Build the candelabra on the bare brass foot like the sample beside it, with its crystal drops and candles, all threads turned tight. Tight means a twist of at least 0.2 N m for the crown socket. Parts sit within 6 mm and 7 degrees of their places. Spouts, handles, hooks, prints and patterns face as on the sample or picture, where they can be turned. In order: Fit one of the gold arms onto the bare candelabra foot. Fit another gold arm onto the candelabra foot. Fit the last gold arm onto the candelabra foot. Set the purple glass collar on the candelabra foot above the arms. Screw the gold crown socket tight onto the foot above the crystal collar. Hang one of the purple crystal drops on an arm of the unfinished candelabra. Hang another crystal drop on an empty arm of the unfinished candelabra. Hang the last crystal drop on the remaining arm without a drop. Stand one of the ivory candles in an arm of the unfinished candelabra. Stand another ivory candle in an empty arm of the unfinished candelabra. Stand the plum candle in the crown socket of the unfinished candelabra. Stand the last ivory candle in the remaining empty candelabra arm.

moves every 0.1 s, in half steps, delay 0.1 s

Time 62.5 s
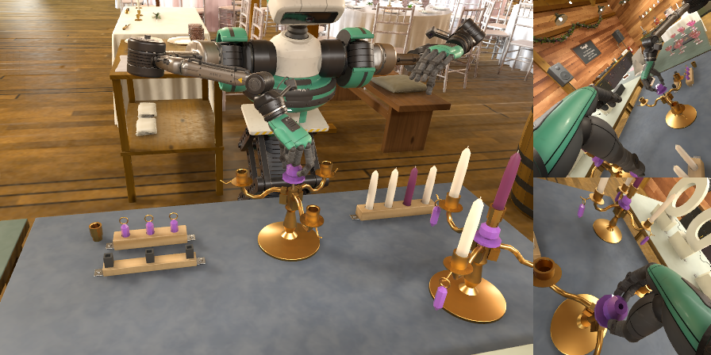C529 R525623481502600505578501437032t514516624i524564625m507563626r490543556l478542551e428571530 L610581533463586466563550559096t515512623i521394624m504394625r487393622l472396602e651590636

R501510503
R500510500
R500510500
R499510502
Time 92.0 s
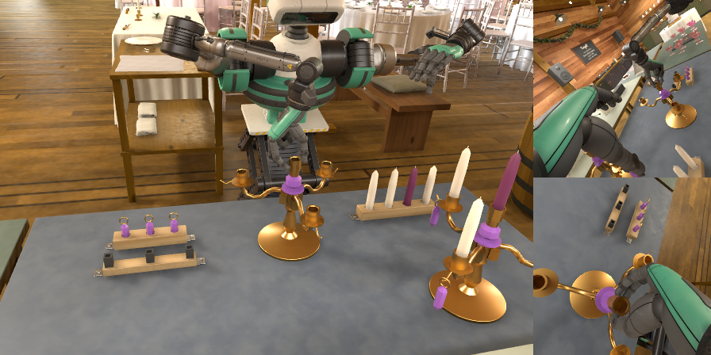C529 R524618483540592498408540501029t515525624i524568625m506569625r490543556l478542551e454557520 L610581533463586466563551559096t515512623i521394624m504394625r487393622l472396602e651590636

R497500496504454497500t500498500i500502500m500502500
R501500494501414498500t500498500i500502500m500502500e482506504
R503500495501394498500t500498500i500503500m500503500
R503498495500390500500t500498500m500501500r500500501
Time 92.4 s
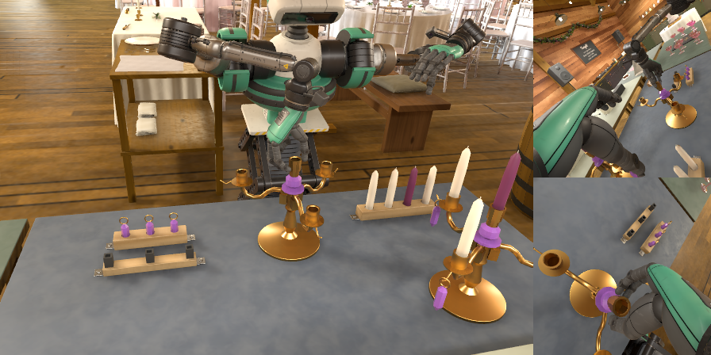C529 R524618483537591516416541464034t515522624i524570625m506572625r490543556l478542551e452558521 L610581533463586466563551559096t515512623i521394624m504394625r487393622l472396602e651590636

R505498496500388500500i500502500m500501500r500497503l500499501e482508504
R506500497500388500500r500498506l501498505
R508498498500388500500r500499504l500498504
R507500499500390500500r500500503l501499506e487518499
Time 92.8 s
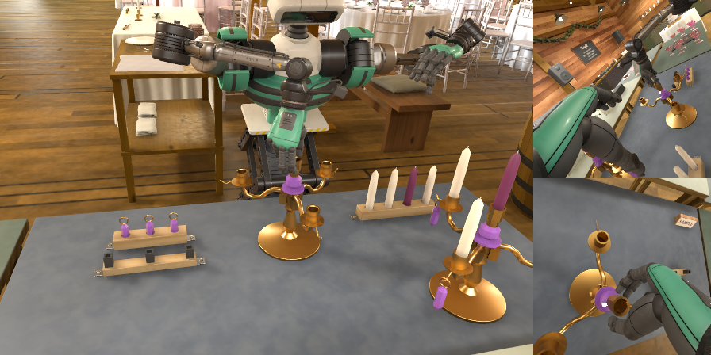C529 R524618483514591538468541414038t515520624i524573625m506573625r490540560l478540554e448560521 L610581533463586466563551559096t515512623i521394624m504394625r487393622l472396602e651590636

R507500499501390498500r500500502
R508500502501390498500l501499504e491514500
R507500504501388498500r500500502l500500502e495516497
R506498506498388499500r500500502e501516494
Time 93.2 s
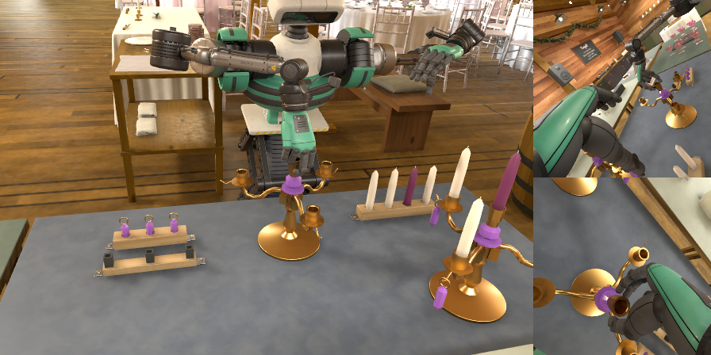C529 R525618483482591537540541418038t515520624i524573625m506573625r490540563l479539559e446564521 L610581533463586466563550559096t515512623i521394624m504394625r487393622l472396602e651590636

R505500507500390500500r500500502e504520493
R503500506500390500500r500500502e510522490
R501500507501388498500
R501500507501388498500e515518490
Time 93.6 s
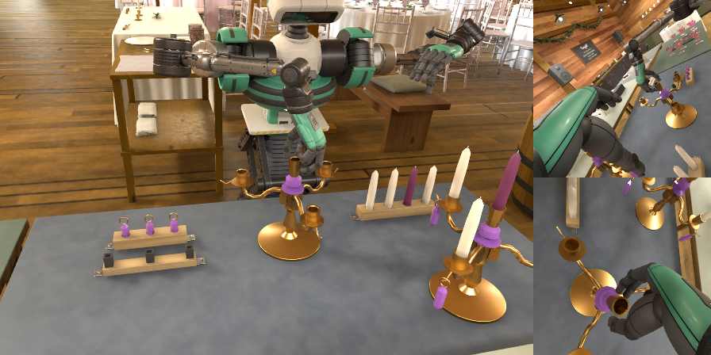C529 R525618483461591512587541473038t515520624i524573625m506573625r490540565l478539559e447568519 L610581533463586466563551559096t515512623i521394624m504394625r487393622l472396602e651590636

R500498509500390500500
R498498508500390500500e518506492
R496500507500388500500
R495498504500388500500
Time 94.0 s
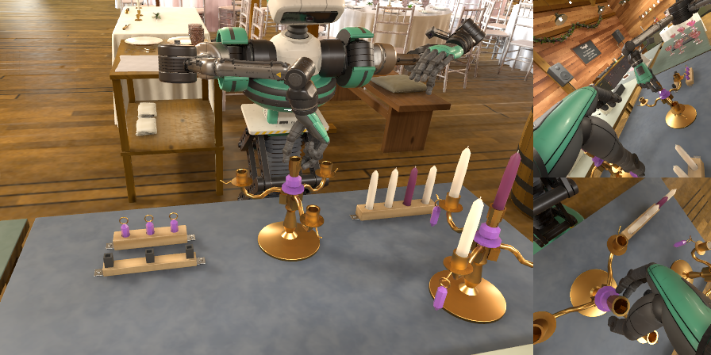C529 R525618484464591480580541544038t515520624i524573625m506573625r490540566l478539559e450571517 L610582533463586466563550559096t515512623i521394624m504394625r487393622l472396602e651590636

R494500503500390500500e518510492
R492500502502390501500
R492498502502388501500e514502496
R493500501500388500500
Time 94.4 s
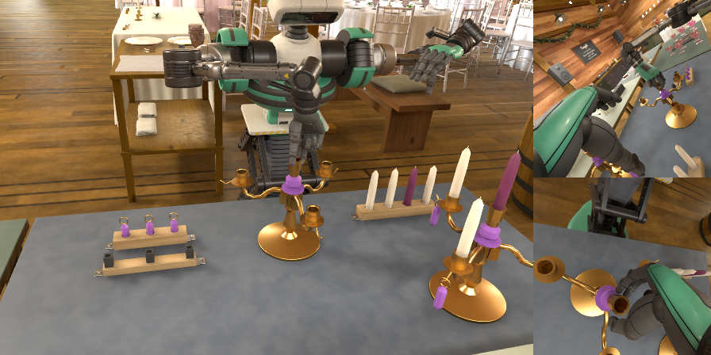C529 R524618484490591460522541588038t515520624i524573625m506573625r490540566l478539559e454573516 L610581533463586466563550559096t515512623i521394624m504394625r487393622l472396602e651590636

R493500501500390500500e505498498
R492502498500390500500
R493498496500390500500
R496498495502396501500e496494503
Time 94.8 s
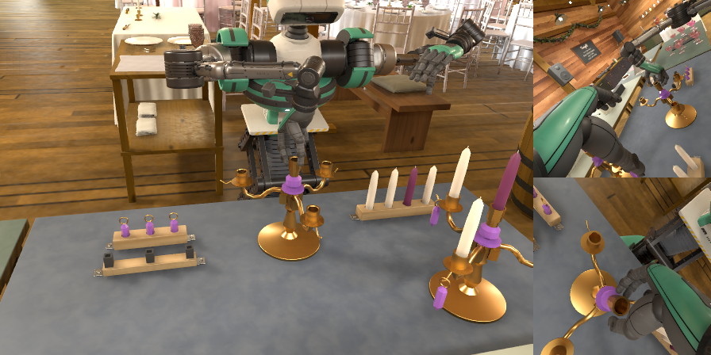C529 R524618484522591465451541577038t515520624i524573625m506573625r490540566l478539559e455574515 L610582533463586466563551559096t515512623i521394624m504394625r487393622l472396602e651590636

R497500496501434503500
hold
R500500500500496500500
R500500500
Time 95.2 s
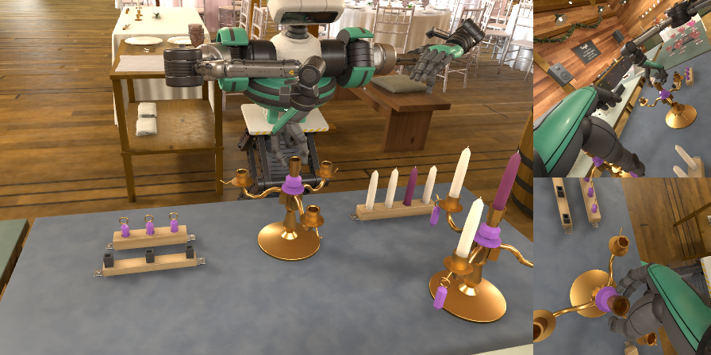C529 R524618483533591476425540552038t515520624i524573625m506573625r490540566l478539559e454573516 L610581533463586466563551559096t515512623i521394624m504394625r487393622l472396602e651590636

hold
Rt500503500i500498500m500498500
Rt500505500i500496500m500495500
Rt500505500i500496500
R500500500t500504500i500496500m500495500
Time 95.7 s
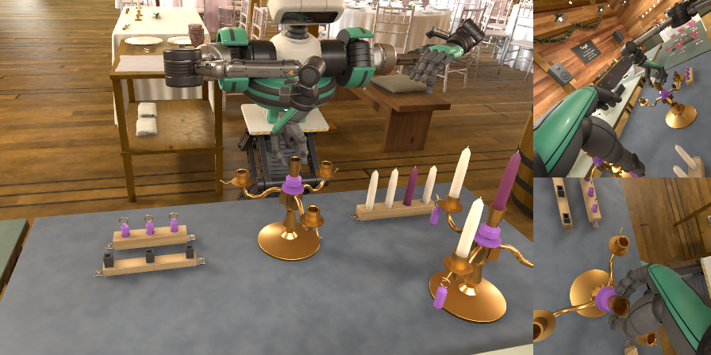C529 R524618483533591477425541552032t515523624i524570625m506570625r490540566l478539559e454573516 L610581533463586466563551559096t515512623i521394624m504394625r487393622l472396602e651590636

Rt500499500i500496500m500501500
Rt500503499i500499500m500498499
Rt501511498i499497499m500495498r500500498l501500499
Rt501517496i499494498m500492497r500500497l501500497
R502500501500508500500t501513497i499495499m500493498
R503502504498548499500r500500497l501500497
R506504506498592499500t501513497i499495499m500492498r500500497
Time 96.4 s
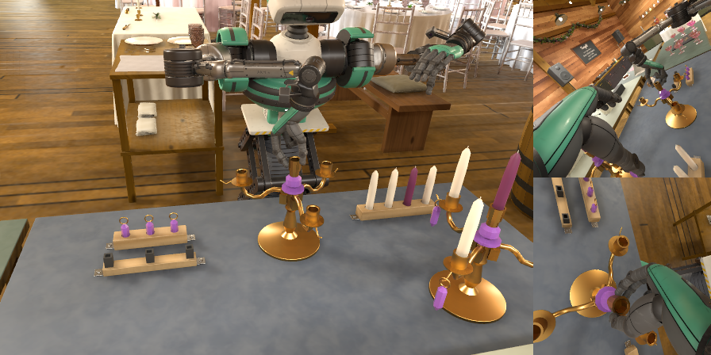C529 R524618484532592476426540554029t515525624i524568625m506570625r490540563l479540557e454573516 L610581533463586466563551559096t515512623i521394624m504394625r487393622l472396602e651590636

R509504505501612498500t501515496i499494498l500500498e503502499
R510506503501618498500t501517495i499493498m499491497r500501497l500500498e500498500
R509506500498618499500t501518495l500500498e495500502
R510508499498618499500r500501497l500501498e489500503
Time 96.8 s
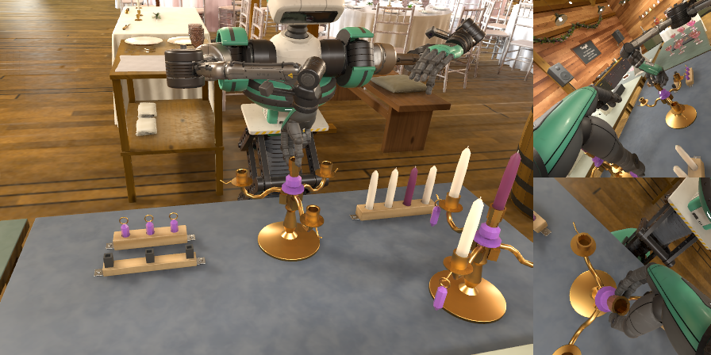C529 R524619484508591460482540590028t516525624i524567625m506569625r490540560l479540554e455573515 L610581533463586466563551559096t515512623i521394624m504394625r487393622l472396602e651590636

R511506497498618499500m500492498l500501498e489498503
R509506496500618500500e483496506
R508506493500618500500t500518495r500501499l500501499e483494506
R507506492498618499500e476492510
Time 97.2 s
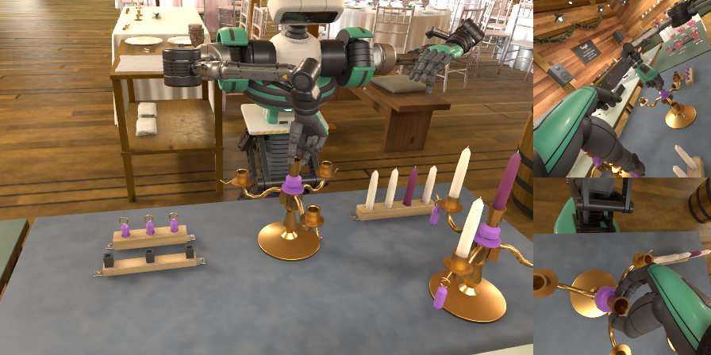C529 R525619484475591468556541572028t516525624i524567625m506568624r490541557l478541552e453573516 L610581533463586466563551559096t515512623i521394624m504394625r487393622l472396602e651590636

R505506491498618499500e476492510
R501506489498620499500t500520495i499495499r500501499l500501499e475488511
R499506490499620502500e480484512
R499506490499618502500e482484511
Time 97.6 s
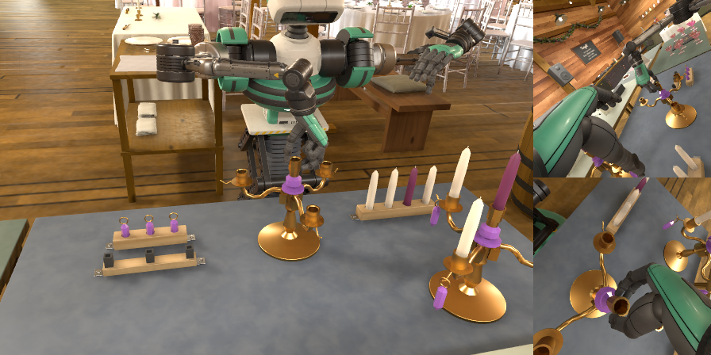C529 R525619483460592498592540505028t516524624i524566624m506568624r490542557l478542551e449570518 L610581533463586466563551559096t515512623i521394624m504394625r487393622l472396602e651590636

R496506491499618502500e488482509
R493506492500618500500e489480508
R492506493502618501500e495478509
R491506495501618503500e502480505
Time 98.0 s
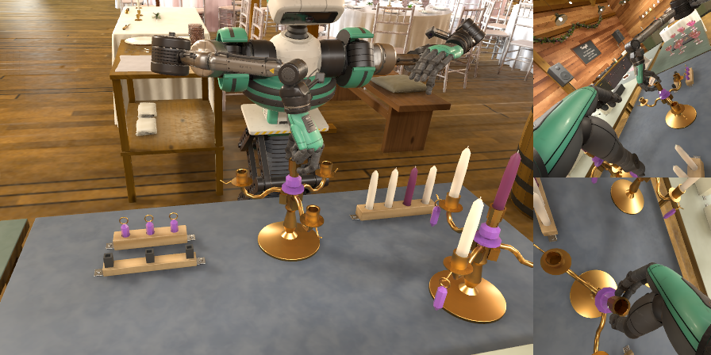C529 R525619483473592529563540434028t514524624i523566625m506568625r490543556l478542551e446566520 L610581533463586466563551559096t515512623i521394624m504394625r487393622l472396602e651590636

R489508499501618503500e508482502
R489508499501610503500e505484503
R493506501501572503500
hold
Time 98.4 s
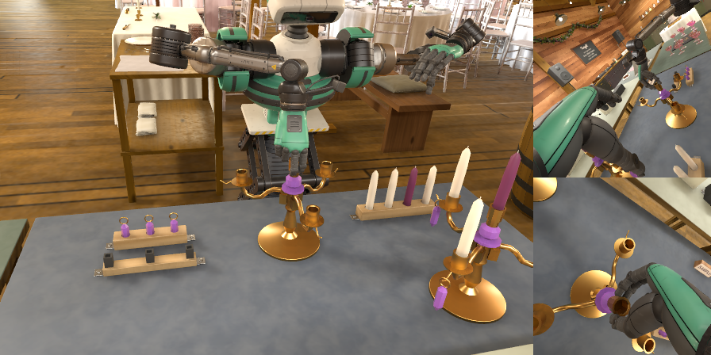C529 R525619483504592540494540409028t514524624i523566625m506568624r490543556l478542551e446562521 L610581533463586466563551559096t515512623i521394624m504394625r487393622l472396602e651590636

hold
hold
R497508501502520501500t503528491i499491498m500489497
R495508502502538501500t504531489i499489497m500487496
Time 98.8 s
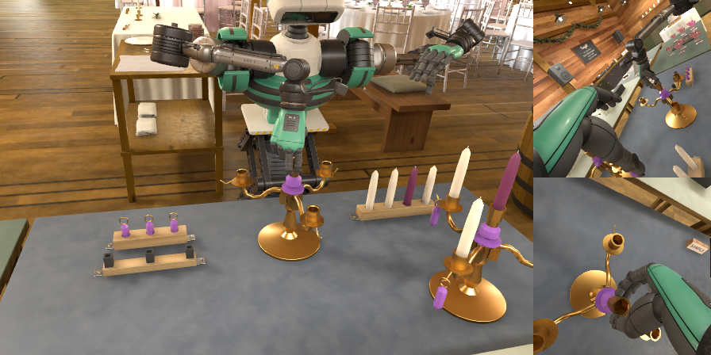C529 R525619483508592539482540410028t514525624i523566625m506568625r490543556l478542551e446562521 L610581533463586466563551559096t515512623i521394624m504394625r487393622l472396602e651590636

R494510503502546501500t504532488i499488496m500486495
R495510502503546499500
R496512503504546500500i498489497e510492499
R495512504504548500500
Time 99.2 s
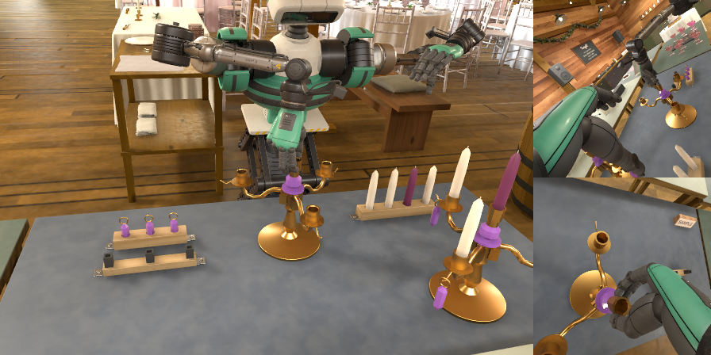C529 R524619483520592534456539419027t514525624i524565624m507568624r490543556l478542551e447561521 L610581533463586466563551559096t515512623i521394624m504394625r487393622l472396602e651590636

R495510504504548500500
R495512504503546499500
R497512505503546499500
R497510505504546500500
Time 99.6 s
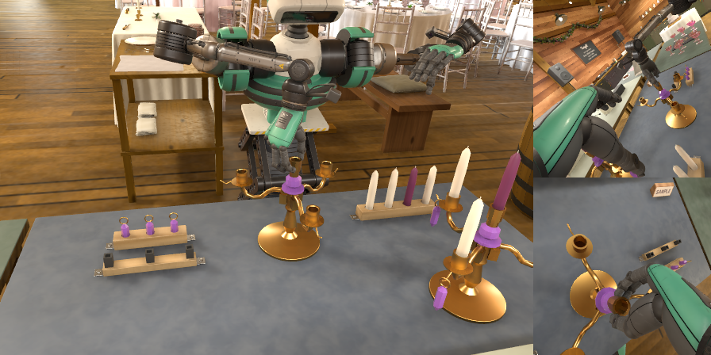C529 R524619483531592525432540439027t514525624i524565624m507568624r490543556l478542551e449560521 L610581533463586466563551559096t515512623i521394624m504394625r487393622l472396602e651590636

R497510505504546500500
R497510505503548499500t505532489m499486496
R497510505503548499500e511498497
R499512506503546499500t506533488e513494498
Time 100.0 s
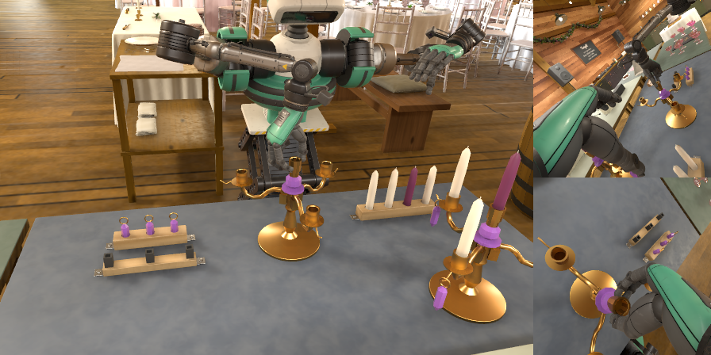C529 R524619483538592514415540465027t514525624i524565625m506568624r490543556l478542551e451559520 L610581533463586466563551559096t515512623i521394624m504394625r487393622l472396602e651590636

R500512504503546499500
R500510504503544499500
R500512504504528497500
hold
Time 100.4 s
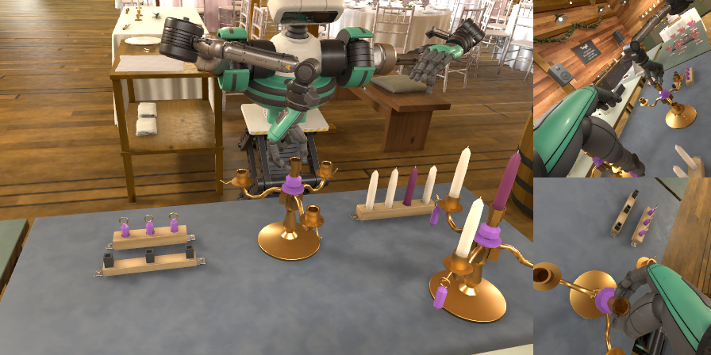C529 R524619483540592501408540495027t514525624i524565625m506568624r490543556l478542551e453558520 L610581533463586466563551559096t515512623i521394624m504394625r487393622l472396602e651590636

hold
hold
R499504502500500500500t504525492i498492498m499490497
R499500502t501509498i499497499m500496499
